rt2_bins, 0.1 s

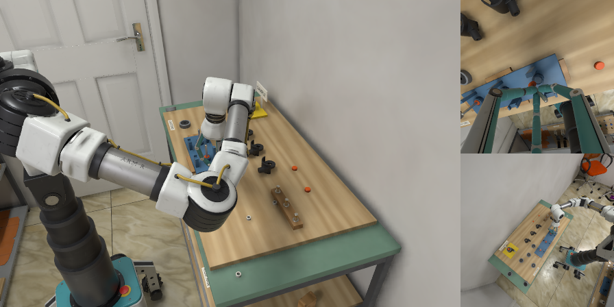R 482 -55 97, -2 20 -98, -90 -44 -7, 4, tips 0 -7 198, 9 4 199, -8 3 199. Base. Camera 154 -885 782, 35 73 -59, 89 -45 -3

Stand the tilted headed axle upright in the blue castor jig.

0 129 129 127 119 126 135 255 128 128 128 128 128 128 129 129 127 128 128 128
